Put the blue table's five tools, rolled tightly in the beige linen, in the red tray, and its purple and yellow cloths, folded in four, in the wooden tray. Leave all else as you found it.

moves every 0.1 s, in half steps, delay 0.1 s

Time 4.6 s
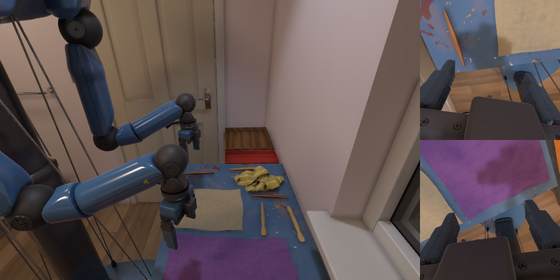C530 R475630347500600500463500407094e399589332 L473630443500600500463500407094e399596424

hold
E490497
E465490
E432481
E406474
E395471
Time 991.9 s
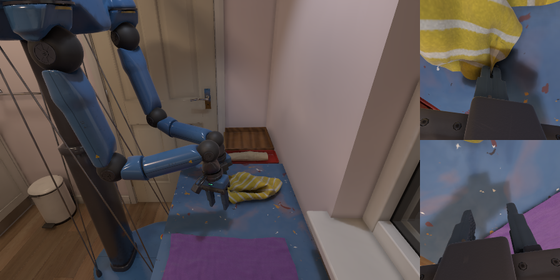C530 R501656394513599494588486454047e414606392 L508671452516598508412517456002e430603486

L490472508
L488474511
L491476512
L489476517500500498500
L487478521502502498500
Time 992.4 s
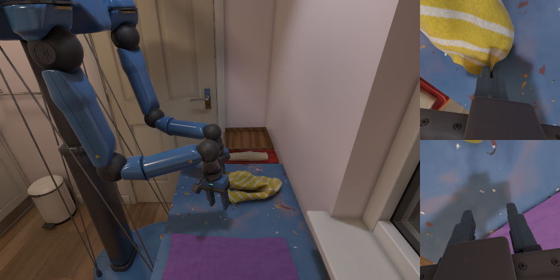C530 R501656394513599494588486454047e414606392 L505664455516598508412518456002e425605489

L487478527502504498500
L483476531502506496500
L482478537502506496500
L480480539502504498500
L480480541502504498500
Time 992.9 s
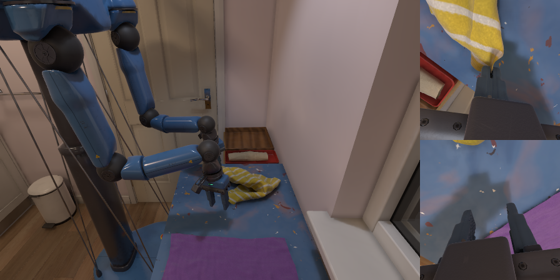C530 R501656394513599494588486454047e414606392 L500657464519598508410521461002e417606494

L480480543502504496500
L480484543502504496500
L480486543502504496500
L482488543502506498500
L482488543502506498500
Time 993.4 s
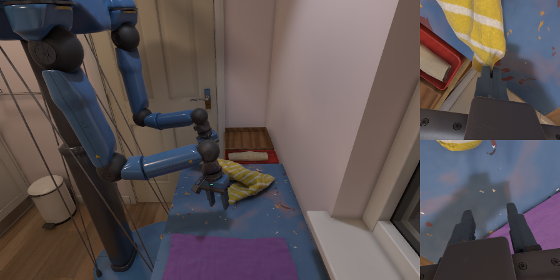C530 R501656394513599494588486454047e414606392 L494653477523597508409524466002e407607499

L480488543502506498500
L480490543502508498500
L480492545502508498500
L478492547502506498500
L478494547502506498500
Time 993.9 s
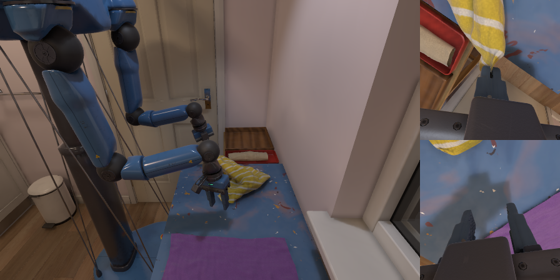C530 R501656394513599494588486454047e414606392 L489650490525596508408527472002e397606501

L480496545500506498500
L487496527
L496498508
L500500500502500500500
hold
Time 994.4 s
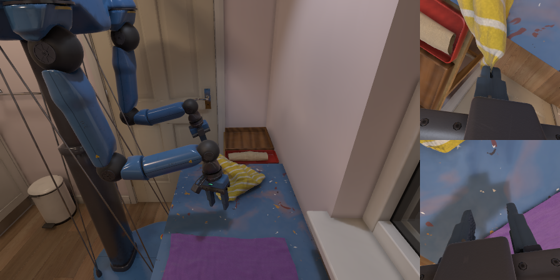C530 R501656394513599494588486454047e414606392 L486650495526596507407527474002e392605500

L500500500
hold
R498498500500500500497
R497502520500494502500
R494508548500484502500
R495512564500478500500
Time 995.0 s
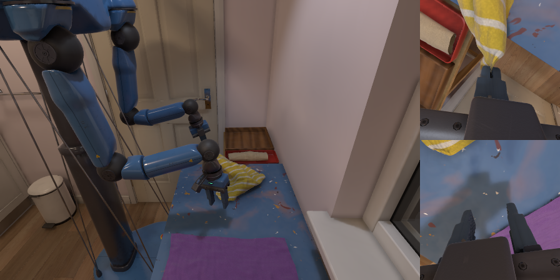C530 R500657399512599494590487459047e415606392 L486650495526596508407528474002e392605500

R495514564500478500500
R495512558502478502500
R496512552502478502500
R498514544502482502497
R498516540500486502500
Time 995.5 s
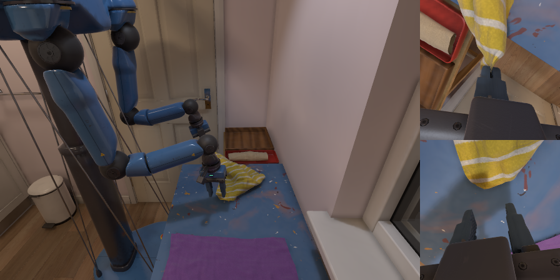C530 R499661416512599497597488480041e416606394 L486650495526596508407528474002e392605500

R498516536500490502500
R499514532502492502500
R501514528502492500500
R499516524500490500500
R499512516500492502500
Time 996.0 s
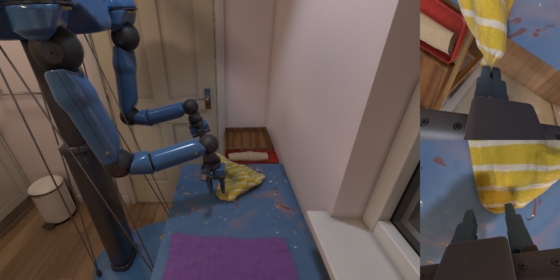C530 R499666424511599498599489489041e418605396 L486650495526596508407528474002e392605500

R500504506
hold
hold
R500500502500500500497
R500508508500502500500
R501516516500504500500
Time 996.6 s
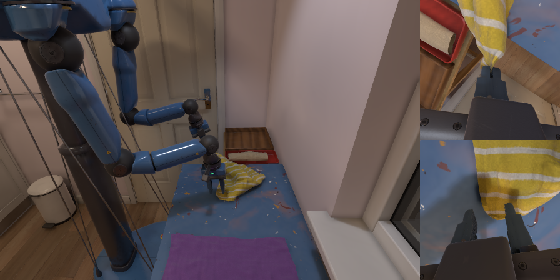C530 R499667425510599499599490489041e419605397 L486650495526596508407528474002e392605500

R501518516500506500500
R501516512
R498514508500502500500
R498512504
R500512502
